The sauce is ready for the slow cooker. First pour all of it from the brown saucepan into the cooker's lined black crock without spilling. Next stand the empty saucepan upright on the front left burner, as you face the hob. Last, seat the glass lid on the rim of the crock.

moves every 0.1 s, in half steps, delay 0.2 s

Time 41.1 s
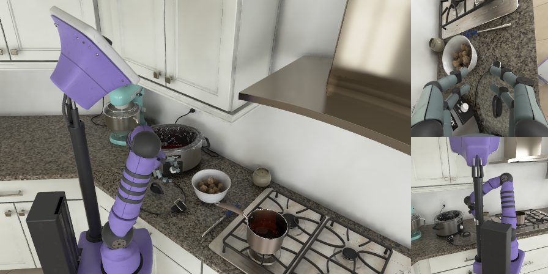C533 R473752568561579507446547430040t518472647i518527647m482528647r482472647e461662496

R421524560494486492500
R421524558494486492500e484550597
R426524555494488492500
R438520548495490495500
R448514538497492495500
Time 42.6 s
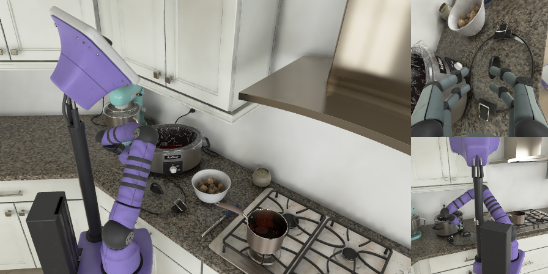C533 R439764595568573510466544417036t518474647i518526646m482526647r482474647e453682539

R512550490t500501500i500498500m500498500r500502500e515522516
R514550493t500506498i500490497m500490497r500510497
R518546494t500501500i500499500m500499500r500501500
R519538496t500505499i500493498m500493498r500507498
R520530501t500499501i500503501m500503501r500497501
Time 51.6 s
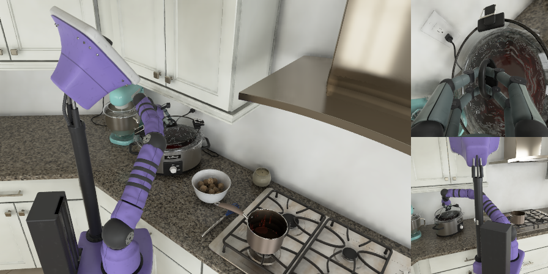C533 R463736661546573551526544414002t518497645i518515645m482511644r482501642e459698549

R500502500496500501500i498476488
R500508502493500503500i498476488
R500510502493500503500i498476488
R502512502491502504500i498476488
R501514504489502504500i498476488
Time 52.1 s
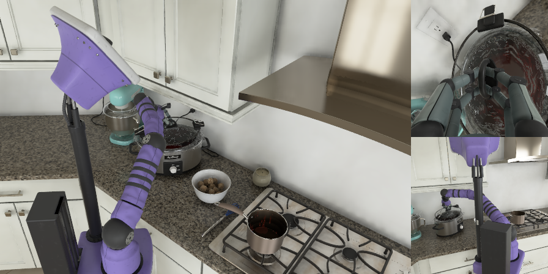C533 R463738661544576548525541412002t518497645i518515645m482511644r482501642e458700552

R501516504491500504500i498476488
R500516502493500503500i498476488
R500512498496500501500i498476488
R498510498i498476488
R500508498498502500500i498476488
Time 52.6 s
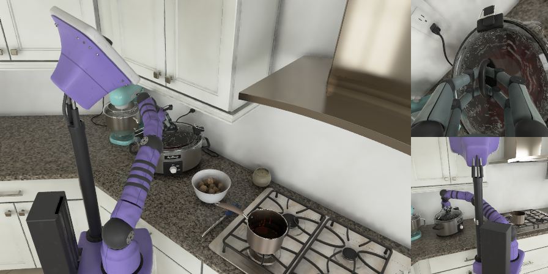C533 R464743662542581542523535409002t518497645i518514645m482511644r482501642e454706556

R500504498i498476488
R497502497i498476488
R498504498t500507496i499487495m500490496r500509495
Rt500499500i500500501m500500501r500501500
Ri500501500m500501500r500499500
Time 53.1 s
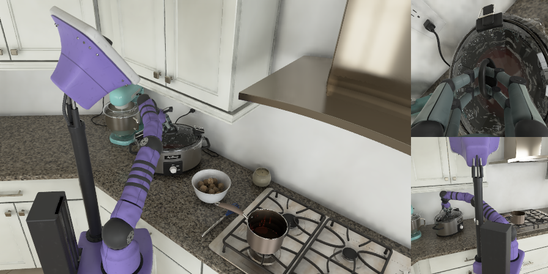C533 R464746662542581540523534409001t518497645i518514645m482511644r482501642e455707556

Rt500499500i500502500m500502501r500499500
Rt500498499i500502499m500503500r500499499
Rt500497500i500502500m500504501r500499499
Rt501486501i500509500m500514502r500487501
Rt500486502i500510501m500519503r500485503
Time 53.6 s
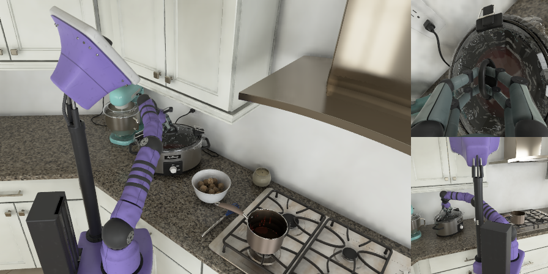C533 R464747662542581540523534409008t518494645i518517645m482511643r482497643e454707556

Rt500489501i500508501m500522504r500485503
Ri500502500m500521503
Ri500498500m500520503r500495501
Ri500496500m500520504
Ri500496500m500520504
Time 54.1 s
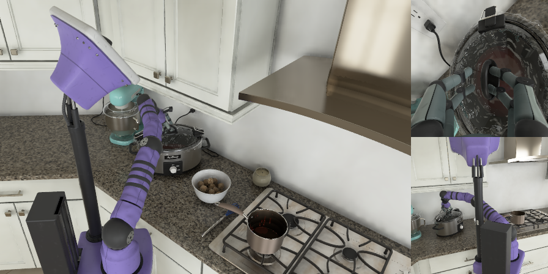C533 R464746662542581540523534409031t518480646i518526646m482521644r482482646e454707556

Ri500496500m500520504
Rm500521504
Ri500496500m500522504
R500510500500498500500
Ri500496500m500523505
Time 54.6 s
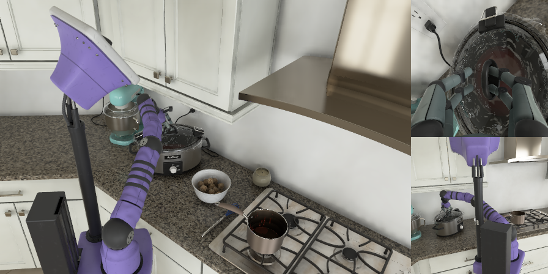C533 R463746662542581540522534409028t518479646i518523647m482524644r482480646e454707556

R502512500t500499500i500497499m500518504r500499500
R502512500i500498499m500502502
R502510500t500498500i500499499m500499501r500498500
R498504500m500500502
R494496499t500498500i500501499m500502502r500497500
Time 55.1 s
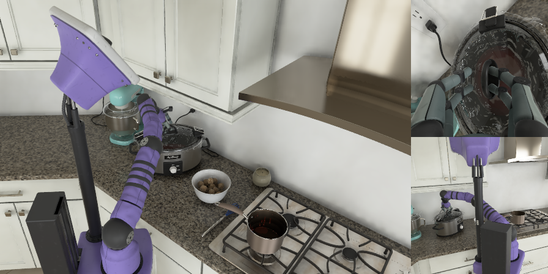C533 R463745662541581541523534409028t518479646i518523647m482523645r482479646e455706556

R491486494i500501500m500503502
R488476489t500498500i500501500m500503501
R486470482t500495500i500505500m500505500r500495500
R481466477t500498500i500502500m500501499r500499500
R474464471t500494500i500506500m500505499r500494500
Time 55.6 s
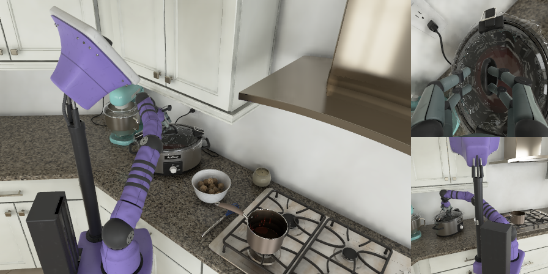C533 R462743660542581541523534409031t518476646i518524646m482525647r482476646e454704555

R469466464t500499500i500502500m500501499r500498500
R464468459t500494500i500507500m500506500r500493500
R461468454t500499500i500502500m500501500r500498500e508468475
R458468450t500493500i500507500m500507500r500493500
R456468449t500491500i500510500m500510500r500491500
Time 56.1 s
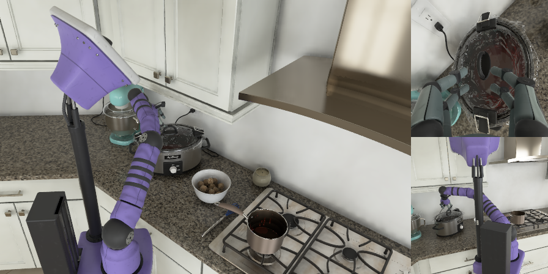C533 R453732651542581541523534409045t518470646i518530646m482530646r482470646e456693547

R458470451t500491500i500509500r500491500
R463476457
R473484467
R483488478
R490494490
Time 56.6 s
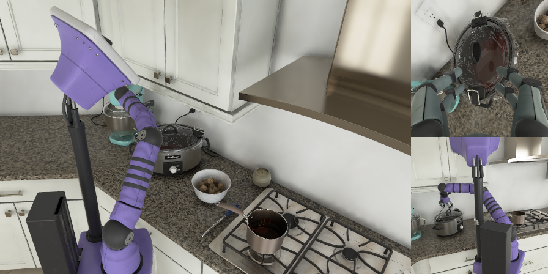C533 R442725638542581541523534409064t518460646i518540646m482540646r482460646e456685540

hold
hold
hold
hold
hold
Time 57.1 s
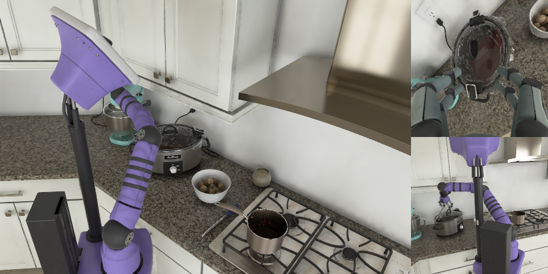C533 R440724636542581541523534409064t518460646i518540646m482540646r482460646e456684539

R500500502
hold
R500500500
hold
hold
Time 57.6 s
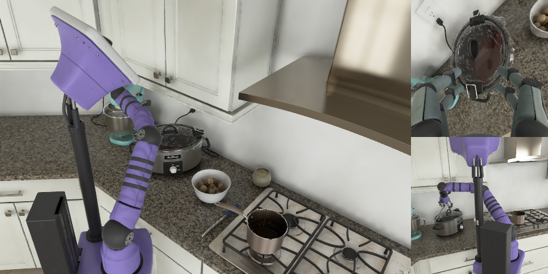C533 R440724636542581541523534409065t518460646i518540646m482540646r482460646e455684539

hold
hold
hold
hold
hold
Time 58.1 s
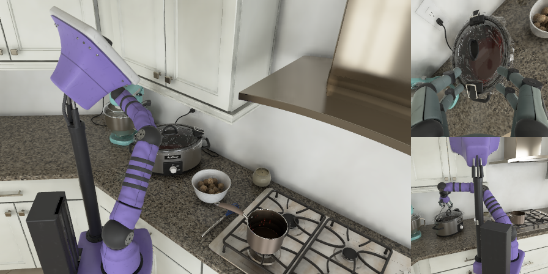C533 R440724636542581541523534409065t518460646i518540646m482540646r482460646e456684539

hold
hold
hold
hold
hold
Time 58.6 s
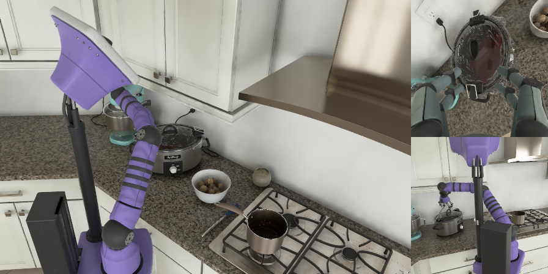C533 R440724636542581541523534409065t518460646i518540646m482540646r482460646e456684539

hold
hold
hold
hold
hold
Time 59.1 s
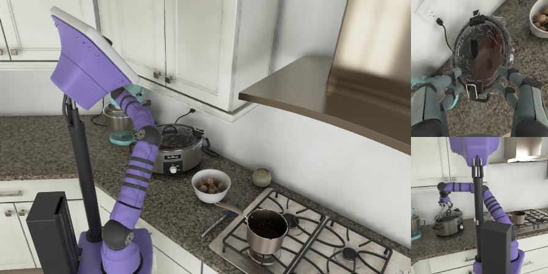C533 R440724636542581541523534409065t518460646i518540646m482540646r482460646e456684539

done
